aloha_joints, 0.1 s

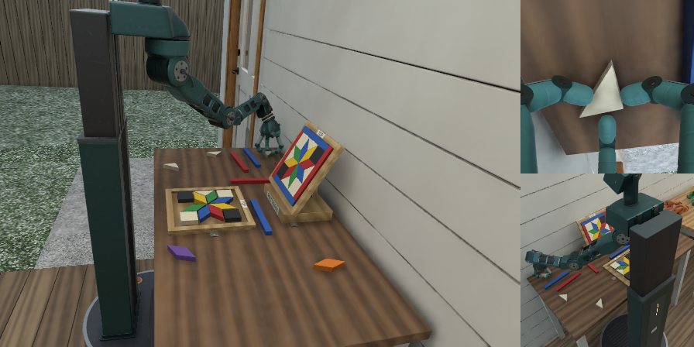R joints -45 48 54 -40 -94 -104, 519 339 833, 0 0 -100, -80 60 0, 31, tips 0 -24 136, 20 12 136, -21 12 136. Torso joints 612. Base. Camera 104 -1153 1431, 23 88 -42, 97 -21 9
[-0.785, 0.841, 0.935, -0.694, -1.642, -1.809, 0.21, 0.000, -0.024, 0.136, 0.020, 0.012, 0.136, -0.021, 0.012, 0.136, 0.612, 0.000, 0.000, 0.000]

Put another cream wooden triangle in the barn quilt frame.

[-0.785, 0.840, 0.926, -0.694, -1.633, -1.802, 0.20, 0.000, -0.024, 0.136, 0.020, 0.012, 0.137, -0.021, 0.012, 0.137, 0.612, 0.000, 0.000, 0.000]
